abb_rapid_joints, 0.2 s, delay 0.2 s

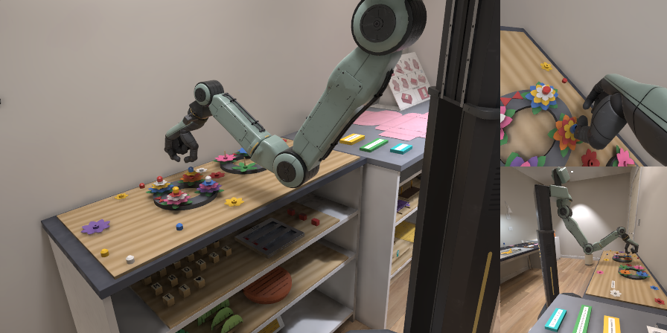R joints 36 27 100 4 -90 -6, 611 -346 88, -1 -1 -100, 87 -49 0, 7, tips 22 37 129, 24 75 131, 7 52 89, -13 49 80. Torso joints 575. Base. Camera 324 800 514, 6 -93 -37, -100 -4 -6
MoveAbsJ [35.9,26.8,100.1,3.6,-90.2,-5.5], vmax, fine, tool0;
g_MoveTo 7.2;
Set_thumb [21.9,37.3,128.8];
Set_index [23.7,75.1,131.0];
Set_middle [7.5,52.0,89.2];
Set_ring [-13.3,48.8,79.6];
Set_torso [575.4];
Set_base [0.0,0.0,0.0];

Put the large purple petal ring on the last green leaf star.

MoveAbsJ [24.6,28.1,97.8,-3.0,-89.1,3.6], vmax, fine, tool0;
g_MoveTo 7.4;
Set_thumb [22.0,37.3,128.8];
Set_index [23.7,75.3,131.0];
Set_middle [7.4,52.1,89.5];
Set_ring [-13.3,48.9,79.0];
